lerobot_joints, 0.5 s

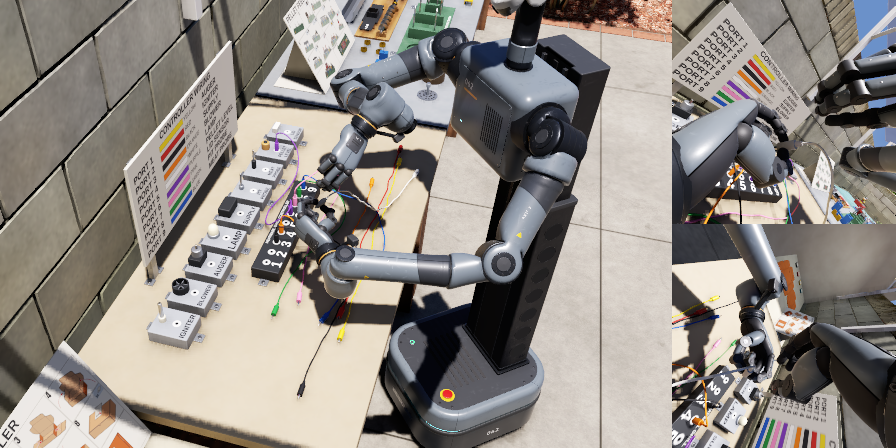R joints 53 37 -52 128 23 -92 13, 535 -8 309, 50 -36 -79, 59 81 0, 25, tips 17 26 124, 25 68 124, 6 67 125, -13 40 67. L joints 34 28 -27 74 138 -65 -10, 546 -25 225, -60 -80 4, -79 57 -23, 0, tips 17 -34 107, 25 -56 108, 6 -45 64, -14 -43 57. Torso joints 743. Base. Camera 1090 1214 1361, -32 -67 -66, -91 41 3
{"right_j1.pos": 53.3, "right_j2.pos": 36.9, "right_j3.pos": -52.3, "right_j4.pos": 127.9, "right_j5.pos": 23.3, "right_j6.pos": -92.3, "right_j7.pos": 13.5, "right_grip.pos": 26, "right_thumb_x.pos": 16.6, "right_thumb_y.pos": 26.3, "right_thumb_z.pos": 123.5, "right_index_x.pos": 25.4, "right_index_y.pos": 67.8, "right_index_z.pos": 124.4, "right_middle_x.pos": 5.6, "right_middle_y.pos": 67.3, "right_middle_z.pos": 124.8, "right_ring_x.pos": -13.1, "right_ring_y.pos": 40.3, "right_ring_z.pos": 66.7, "left_j1.pos": 34.2, "left_j2.pos": 27.8, "left_j3.pos": -27.5, "left_j4.pos": 74.2, "left_j5.pos": 138.2, "left_j6.pos": -64.6, "left_j7.pos": -9.5, "left_grip.pos": 0, "left_thumb_x.pos": 16.6, "left_thumb_y.pos": -33.8, "left_thumb_z.pos": 106.8, "left_index_x.pos": 24.7, "left_index_y.pos": -55.5, "left_index_z.pos": 108.5, "left_middle_x.pos": 5.6, "left_middle_y.pos": -44.9, "left_middle_z.pos": 63.7, "left_ring_x.pos": -13.6, "left_ring_y.pos": -42.8, "left_ring_z.pos": 56.5, "t1.pos": 742.8, "forward.pos": 0.0, "left.pos": 0.0, "turn_left.pos": 0.0}

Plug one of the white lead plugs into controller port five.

{"right_j1.pos": 48.4, "right_j2.pos": 38.0, "right_j3.pos": -56.5, "right_j4.pos": 126.2, "right_j5.pos": 17.9, "right_j6.pos": -85.9, "right_j7.pos": 14.1, "right_grip.pos": 26, "right_thumb_x.pos": 16.5, "right_thumb_y.pos": 26.5, "right_thumb_z.pos": 123.5, "right_index_x.pos": 25.6, "right_index_y.pos": 68.1, "right_index_z.pos": 124.4, "right_middle_x.pos": 5.6, "right_middle_y.pos": 67.7, "right_middle_z.pos": 124.4, "right_ring_x.pos": -13.2, "right_ring_y.pos": 40.4, "right_ring_z.pos": 66.2, "left_j1.pos": 34.2, "left_j2.pos": 27.8, "left_j3.pos": -27.5, "left_j4.pos": 74.2, "left_j5.pos": 138.2, "left_j6.pos": -64.6, "left_j7.pos": -9.5, "left_grip.pos": 0, "left_thumb_x.pos": 20.0, "left_thumb_y.pos": -43.8, "left_thumb_z.pos": 101.9, "left_index_x.pos": 23.8, "left_index_y.pos": -46.9, "left_index_z.pos": 103.4, "left_middle_x.pos": 5.6, "left_middle_y.pos": -45.0, "left_middle_z.pos": 64.1, "left_ring_x.pos": -13.4, "left_ring_y.pos": -42.9, "left_ring_z.pos": 56.4, "t1.pos": 742.8, "forward.pos": 0.0, "left.pos": 0.0, "turn_left.pos": 0.0}
